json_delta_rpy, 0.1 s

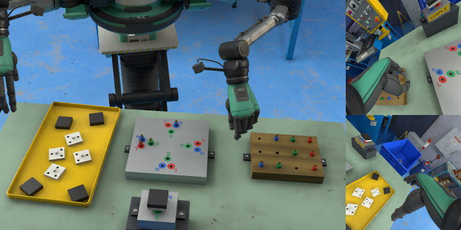R 539 -344 272, 0 0 -100, 100 0 0, 96, tips 15 -12 123, 21 106 124, 4 106 125, -13 107 122, -28 104 102. L 584 215 101, -1 0 -100, -100 -8 1, 12, tips 15 -28 124, 15 -67 126, 7 -44 72, -10 -40 66, -22 -39 59. Base. Camera 1456 -86 997, -73 11 -68, 15 99 0

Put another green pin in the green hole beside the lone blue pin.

{"left": {"position": {"x": 13.8, "y": 17.6, "z": -0.6}, "rotation": {"roll": 0.1, "pitch": 0.5, "yaw": -0.5}, "middle": {"middle_x": 0.8, "middle_y": 0.2, "middle_z": 1.0}}}
